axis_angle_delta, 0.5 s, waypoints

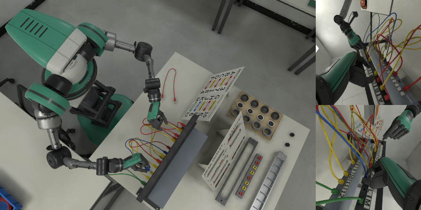R 630 -280 281, 81 -13 -57, 19 98 4, 1, tips 15 35 125, 16 58 126, 7 45 63, -10 43 56, -22 42 51. L 616 -58 319, 79 -19 -58, 24 97 1, 15, tips 15 -25 125, 15 -68 126, 7 -43 74, -10 -40 66, -21 -39 59. Base. Camera 710 -310 1310, -16 32 -93, 90 43 0

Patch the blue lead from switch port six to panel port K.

right position: 0.5 -0.1 0.1; rotation: -0.80 0.15 -0.58 1.3; gripper: 0.0; thumb: 0.3 2.0 -0.7; index: 0.3 -1.9 -0.8; middle: 0.0 0.0 0.0; ring: 0.0 -0.1 0.0; little: 0.1 -0.1 0.0
left position: 0.0 0.0 0.0; rotation: 0.62 0.59 0.51 0.1; gripper: 1.5; thumb: 0.0 0.0 0.0; index: 0.0 0.0 0.0; middle: 0.0 0.0 0.0; ring: 0.0 0.0 0.0; little: 0.1 0.0 0.0
base: 0.0 0.0 0.0
